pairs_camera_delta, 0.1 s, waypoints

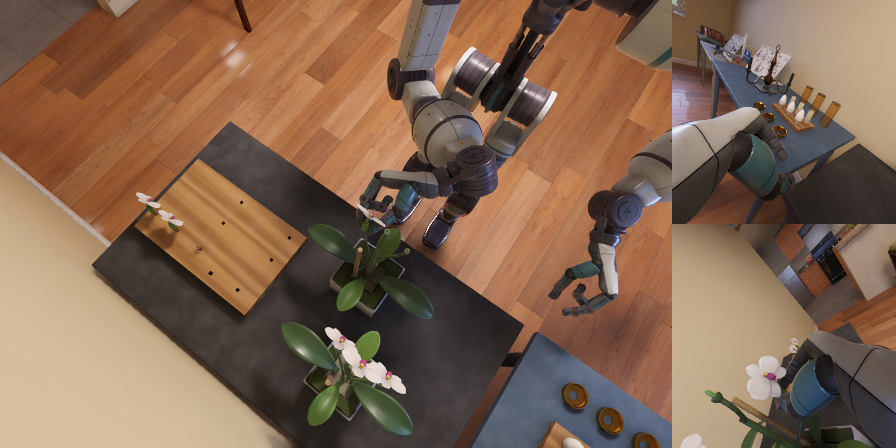R 66 -2 865, -60 80 3, -77 -58 26, 0, tips 21 43 153, 24 70 155, 9 55 79. L 561 192 1005, -66 61 44, -55 -79 28, 12, tips 21 -35 153, 23 -81 155, 9 -54 93. Base. Camera 1147, 0 -32 -95

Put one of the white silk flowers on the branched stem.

R: position x=+0 y=+0 z=+2 rotation rx=+0.8 ry=-1.8 rz=-2.3 grip=+1 thumb thumb_x=+3 thumb_y=+14 thumb_z=-5 index index_x=+3 index_y=-15 index_z=-6 middle middle_x=+0 middle_y=+0 middle_z=+0 | L: position x=+0 y=+1 z=+0 grip=-1 thumb thumb_x=+0 thumb_y=+0 thumb_z=+0 index index_x=+0 index_y=+0 index_z=+0 middle middle_x=+0 middle_y=+0 middle_z=+0 | base forward=+0 left=+0 turn_left=+0.0
